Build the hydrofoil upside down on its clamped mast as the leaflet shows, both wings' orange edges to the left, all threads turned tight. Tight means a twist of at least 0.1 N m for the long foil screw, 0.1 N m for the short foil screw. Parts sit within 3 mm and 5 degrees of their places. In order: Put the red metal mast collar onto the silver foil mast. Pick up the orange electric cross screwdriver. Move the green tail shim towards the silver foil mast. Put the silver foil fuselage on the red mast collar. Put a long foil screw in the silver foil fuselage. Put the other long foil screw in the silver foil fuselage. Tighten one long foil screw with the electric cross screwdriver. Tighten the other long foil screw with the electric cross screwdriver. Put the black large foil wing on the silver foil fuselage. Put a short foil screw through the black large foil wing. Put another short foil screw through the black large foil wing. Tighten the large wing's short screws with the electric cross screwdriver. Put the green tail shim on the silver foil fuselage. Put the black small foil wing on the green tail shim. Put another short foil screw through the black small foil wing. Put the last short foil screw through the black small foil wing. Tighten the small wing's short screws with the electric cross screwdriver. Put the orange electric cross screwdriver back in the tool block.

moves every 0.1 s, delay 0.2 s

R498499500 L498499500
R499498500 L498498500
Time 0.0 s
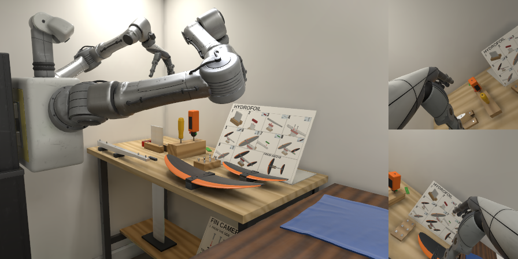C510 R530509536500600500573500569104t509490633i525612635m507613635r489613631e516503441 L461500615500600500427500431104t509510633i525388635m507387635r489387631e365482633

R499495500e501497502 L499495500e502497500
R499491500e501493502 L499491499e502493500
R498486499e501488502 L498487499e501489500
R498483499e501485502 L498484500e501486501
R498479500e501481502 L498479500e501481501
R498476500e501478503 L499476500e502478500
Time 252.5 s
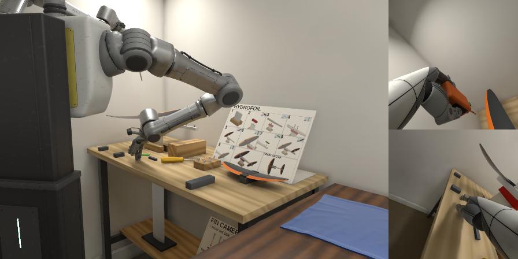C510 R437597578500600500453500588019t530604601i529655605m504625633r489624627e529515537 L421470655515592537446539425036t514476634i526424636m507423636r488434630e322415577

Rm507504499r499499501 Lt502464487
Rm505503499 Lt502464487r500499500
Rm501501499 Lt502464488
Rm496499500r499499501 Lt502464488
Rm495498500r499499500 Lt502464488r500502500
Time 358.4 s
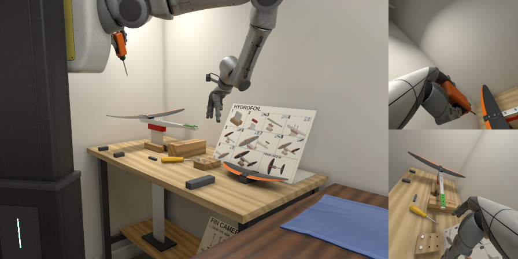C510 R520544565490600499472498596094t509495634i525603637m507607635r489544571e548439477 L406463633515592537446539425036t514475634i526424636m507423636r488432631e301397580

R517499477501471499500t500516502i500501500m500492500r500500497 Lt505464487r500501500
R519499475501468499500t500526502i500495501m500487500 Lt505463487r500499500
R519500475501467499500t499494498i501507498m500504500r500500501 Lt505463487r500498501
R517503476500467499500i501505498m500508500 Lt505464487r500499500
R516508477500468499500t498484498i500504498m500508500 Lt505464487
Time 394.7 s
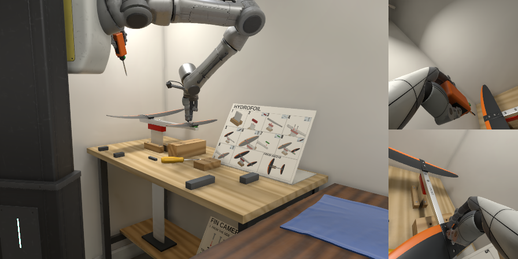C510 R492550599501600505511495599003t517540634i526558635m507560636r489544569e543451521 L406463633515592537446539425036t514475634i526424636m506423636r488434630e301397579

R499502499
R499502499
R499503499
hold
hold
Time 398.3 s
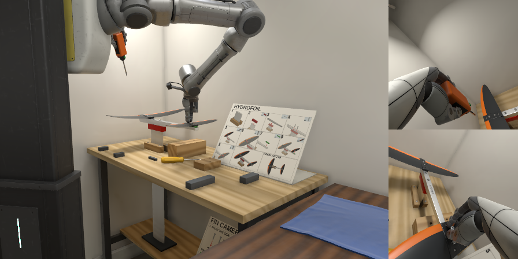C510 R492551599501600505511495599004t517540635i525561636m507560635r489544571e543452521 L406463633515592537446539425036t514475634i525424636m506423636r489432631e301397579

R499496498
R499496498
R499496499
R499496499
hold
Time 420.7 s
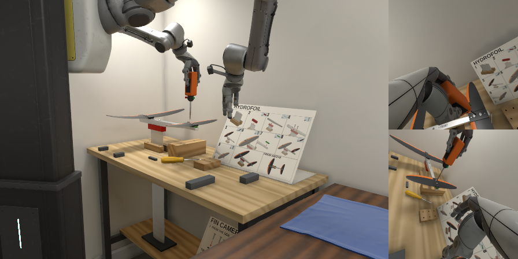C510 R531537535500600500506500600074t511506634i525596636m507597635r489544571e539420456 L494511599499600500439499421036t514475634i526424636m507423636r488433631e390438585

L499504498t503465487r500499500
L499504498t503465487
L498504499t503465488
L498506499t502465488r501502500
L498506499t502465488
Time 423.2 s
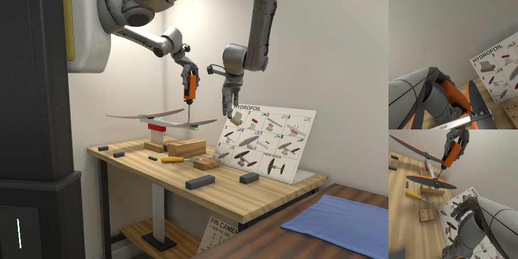C510 R531537535500600500506500600074t511506634i525596636m507597635r489544571e539420456 L494514600499600500438500421035t514475633i526423635m507423636r489433631e390441586

Lt504465488
Lt504465488
Lt504465488r500498500
Lt504464487
Lt504465488
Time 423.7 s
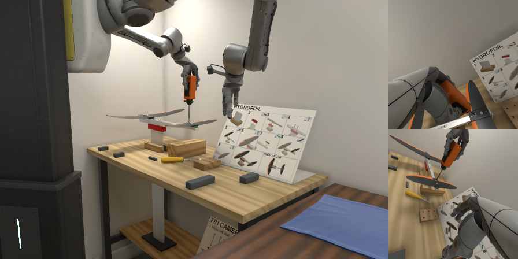C510 R531537535500600501506499600074t511506634i525596636m507597635r489544571e539420456 L494514599499600500439499421036t514475634i525423636m506423635r488434631e391441585

Lt503465488r501499500
Lt503465488
R498499500 Lt503465488
Lt503465488
Lt503465488
Lt503465488
Lt503465488
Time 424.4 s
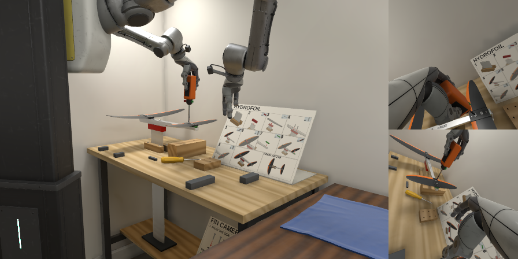C510 R531537535500600500506500600074t511506634i525596636m507597635r489544571e539420456 L494514600499600500439499420035t514475633i525423636m506423635r488433631e391441585

Lt503465488
Lt503465488
L498505499500501500500t503465488
L498504499500500500500t503465488
L498503499500499500500t503465488
Lt503465488r500501500
L498502498500500501500t503465488
L498501498500500501500t503465488r500500501
L498500498500499500500t503465488r500498500
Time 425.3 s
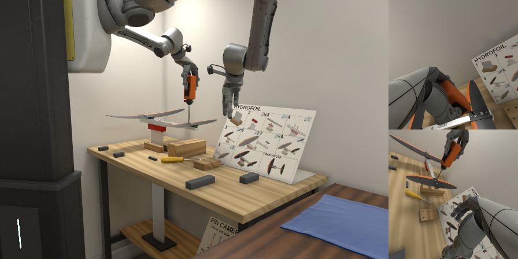C510 R531537535500600500506500600074t511506634i525596636m507597635r489544571e539420456 L494514600500600500441499419036t514475633i525423636m506423636r488433631e391441585

L498499498500499500500t503465488r500497500
L498499498500499500500t503465488
L498498498500499500500t503465488r500503499
L498496499500499500500t503465488
L498494499500499500500t503465488
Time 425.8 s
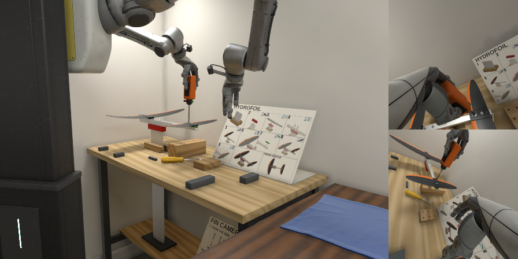C510 R531537535500600500506500600074t511506634i525596636m507597635r489544571e539420456 L494514600499600499443499418036t514475634i526423636m507423636r488431631e391441585

L498491499t503464487r501500500
L500488499t503464487r501499501
L503487499t503464487
L514489502t503464487
L519492504t503464487r500498500
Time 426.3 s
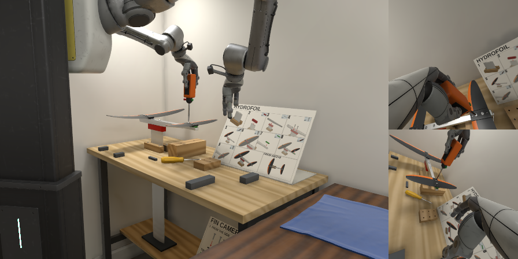C510 R531537535500600500506500600074t511506634i525596636m507597635r489544571e539420456 L494511600499600499445499417036t514475634i526424636m507423636r489433631e392439584

L513496502t503464487r500497500e516502488
Lt503464487r500499500e508498494
Lt503465487r500502499
Lt503465487r500503499
Lt503464487r500501500
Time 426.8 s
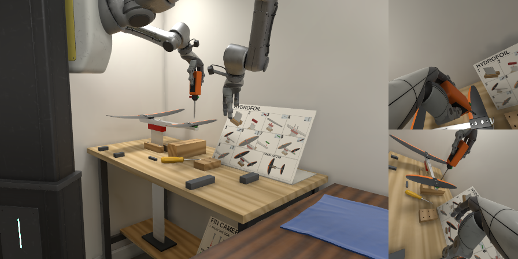C510 R531537535500600500506500600074t511506634i525596636m507597635r489544571e539420456 L500509601499600499445498417036t514475634i526423636m507423636r489432631e397438581

L499498499t503464487
L499498499t503464487r500499500
L497498500500499500500t503464487r500499500 B500500498
L494498503t503464487 B500500495
L491498505500498500500t503464487r500501500 B500500492
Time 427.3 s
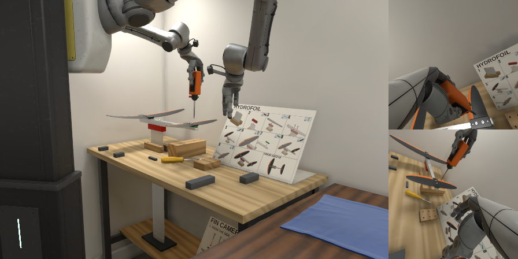C510 R531537535500600500506500600074t511506634i525596636m507597635r489544571e539420456 L500509601499600499445499417036t514475634i526423636m507423636r488433631e397439581

L488498507500498500500t503464487 B500500490
L487498508500497500500t503464487m499515495 B500500488
L485498509500497500500t503464487r500499500 B500500485
L483498511500496500500t503464487 B500500483
L482497513500496500500t503464487 B500500481
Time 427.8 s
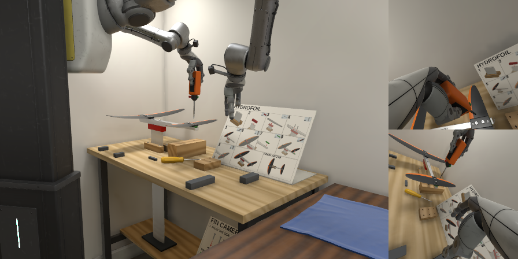C510 R532537531500600500508500600074t511506634i525596636m507597635r489544571e538420452 L500509601499600499445499416036t514475634i526423636m507423636r488433631e397438583

L480498514500496500500t503464487r500501500 B500500479
L479498515500496500500t503464487 B500500478
L477498516500495500500t503464487e487496509 B500500477
L477498517500495500500t503464487r500498501 B500500476
L477498517500495500500t503464487 B500500475
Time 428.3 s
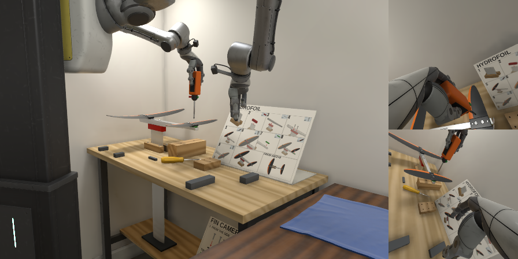C510 R536537520500600500516500599074t511506634i525596636m507597635r489544571e536420439 L500509601499600499445499416036t514475634i526423636m506423636r488433631e397437589

L477498517500495500500t503464487 B500500475
L477497517500495500500t503464487r500498500 B500500475
L477498517500496500500t503464487 B500500476
L477498517500496501500t503464487r501499500e486498509 B500500476
L478498516500495501500t503465488r501502500e488495507 B500500477
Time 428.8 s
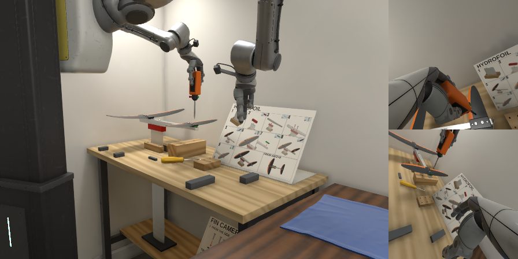C510 R539537508500600500524500597074t511506634i525596636m507597635r489544571e533420429 L500509601500600499445499416036t514475634i526423636m506423636r488432631e398436594

L480497514500496500500t503465488 B500500479
L481498513500496500500t503464487r500501500 B500500481
L482498512500496500500t503464487r500497501 B500500482
L485498511500497500500t503464487 B500500484
L487498510500498500500t503464488r500498500 B500500486
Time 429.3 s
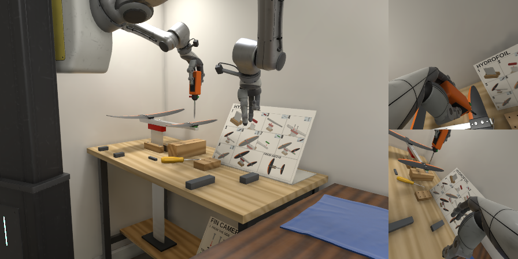C510 R542537497500600500531500595074t511506634i525596636m507597635r489544571e529420418 L500509601499600499445499417036t514475634i526424636m506423636r489432631e400435598

L489498508500498500500t502465488r500499500 B500500488
L491498506500498500500t502465488r500500499 B500500491
L493498503t502464488r500501500 B500500494
L495498501t502464488r500502500
L497498500t502464487
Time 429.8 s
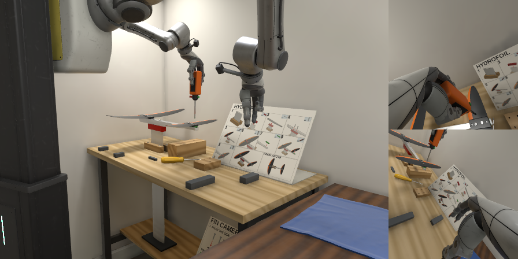C510 R543537489500600500536500593074t511506634i525596636m507597635r489544571e526420411 L500509601499600499445499417036t514475634i526423636m506423636r488432631e401435601

Lt503464487r500498500
Lt503464487r500497501
Lt502464487r500498500
Lt502464487m500515495r500501500
Lt502464487
Lt502464487
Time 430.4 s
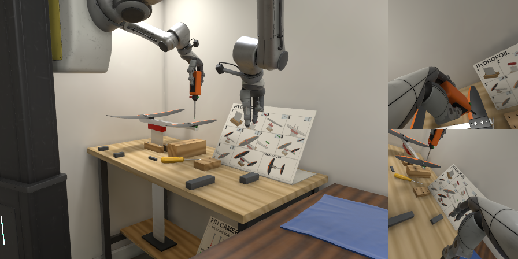C510 R543537489500600500536500593074t511506634i525596636m507597635r489544571e526420411 L500509601499600499444499417036t514475634i526424636m507423636r488432631e401435602

Lt502464487r500499500
Lt502464487r500498500
Lt502464487r500499500
L498497501t502464487r501502500
L498494509t502464487r501503499
L498490521500501500500t502464487r500501500
L497492539500502500500t503464487r500498500
L496499551500502499500t503464487e490507507
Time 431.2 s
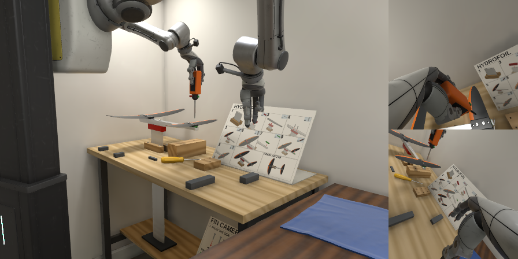C510 R543537489500600500536500593074t511506634i525596636m507597635r489544571e526420411 L500508605499600499444499417036t514475634i526424636m507423636r489432631e400434602

L496519547500503499500t503464487r500499500e496517505
L497538536501503499500t503464487r500503499
L498551522501503499500t503464487
L498552513501502499500t503464487r500502500
L498543506501502499500t503464487r500500501e506533497
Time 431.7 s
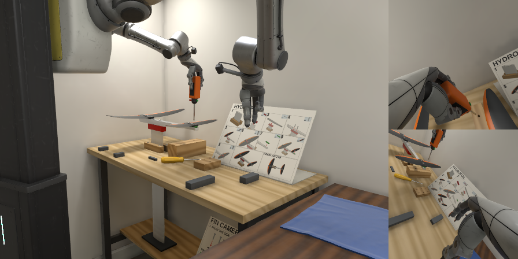C510 R542537489500600500536500593074t511506634i525596636m507597635r489544571e526420411 L499518624499600499440498420036t514475634i526424636m507423636r488432631e397441605

L497530504t503464487r500499501e505521496
L498514501t503464487r500497501
Lt503464487
Lt503464487
L498498499t503464487r500499500
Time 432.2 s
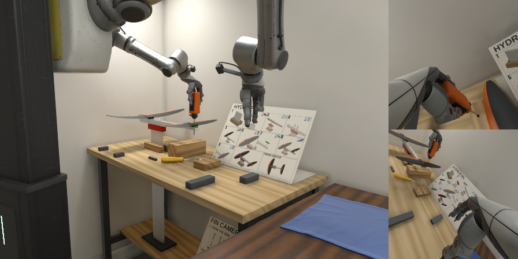C510 R542537489500600500536500593074t511506634i525596636m507597635r489544571e526420411 L499534628500600500439500421036t514475634i526424636m507423636r488431632e398454604

Lt503464487r500500499
Lt503464487
L498499499t503464487r501502499
L498503499t503464487r501504499
L498509499t503464487
L498512499t503464487r500502500
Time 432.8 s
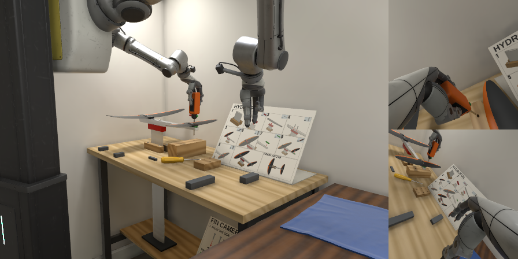C510 R543537489500600500536500593074t511506634i525596636m507597635r489544571e526420411 L499535628500600500439500421036t514475634i526424636m507423636r488431631e398454604

L498511499t503464487r500500501
Lt503464487r500499500
L498500499t503464487r500498500
Lt503464487
Lt503464487r500502499
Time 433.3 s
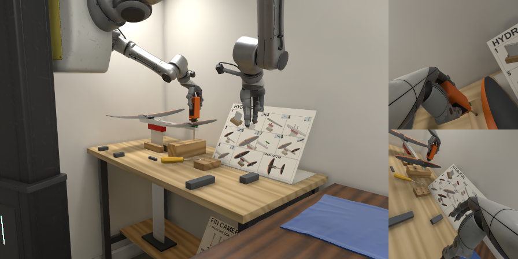C510 R543537489500600500536500593074t511506634i525596636m507597635r489544571e526420411 L499540628500600500439500421036t514475634i526424636m507423636r489431631e398458603

L498498499t503464487r500504499
L498500499t503464487
L498502499t503464487r500501500
L498503499t503464487r500498501
L498503499t503464487
L499503499t503464487
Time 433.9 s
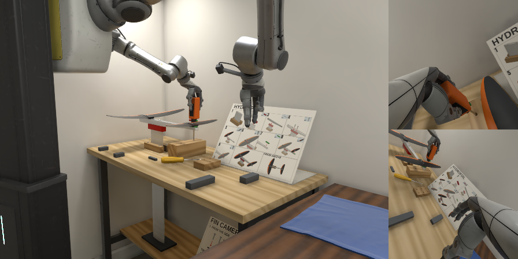C510 R543537489500600500536500593074t511506634i525596636m507597635r489544571e526420411 L499541628500600500439500421036t514475634i526424636m507423636r488433631e398460603

L499503500t503464487
L498501500t503464487
Lt503464487
Lt503464487
Lt503464487
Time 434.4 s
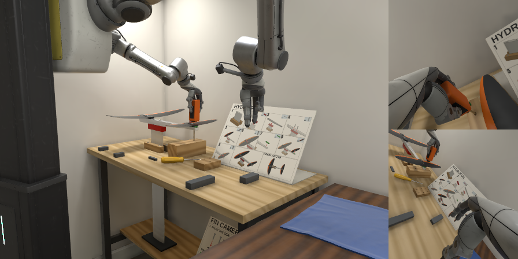C510 R543537489500600500536500593074t511506634i525596636m507597635r489544571e526420411 L499543628500600500439500421036t514475634i526424636m507423636r488432632e398461603

L498499499t504464487
L498506499t504464487
L499514499t504464487
L498523499t504464487
L497532498t504465488r500500499e508521492
L498537499t504465488e507522491
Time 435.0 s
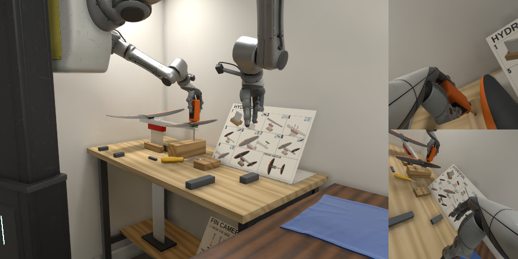C510 R542537489500600501536499593074t511506634i525596636m507597635r489544571e526420411 L499544628501600500439501421035t514475633i526423635m507423636r488432632e399463602

L500518501t504464488r500501499
L497506498t504464488r500504499
Lt504464488m499514496r500503499
Lt504463487r500502500
Lt504463487r500499501
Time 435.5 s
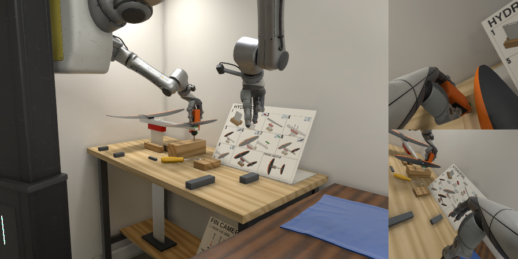C510 R543537489500600500536500593074t511506634i525596636m507597635r489544571e525420411 L499556628500600500439499421036t514476634i526424636m507423636r488433630e400470600

Lt504463487
Lt504463487r500497501
L498499499t502481495i498511497m500507498r500499500
Lt500501500i500501500m500501500r500501500
Li500499500m500499500r500501500
